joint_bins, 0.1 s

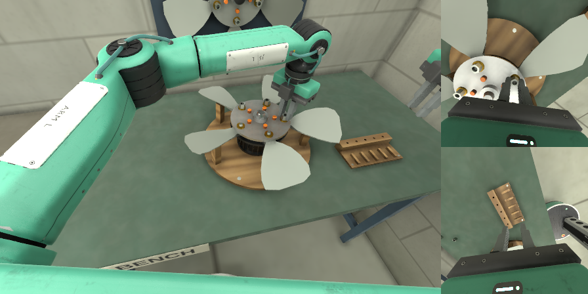R joints 110 70 -99 97 -82 99 116, 555 -475 207, 0 1 -100, -100 -2 0, 26. L joints 94 -7 -90 64 -86 91 -154, 604 -171 132, 0 0 -100, -72 -70 0, 16. Torso joints 608. Base. Head 3 50. Camera 132 0 532, 64 3 -77, 5 -100 0

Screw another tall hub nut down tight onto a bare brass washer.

128 128 128 128 128 128 128 61 128 128 128 128 128 128 128 61 128 128 128 128 128 128
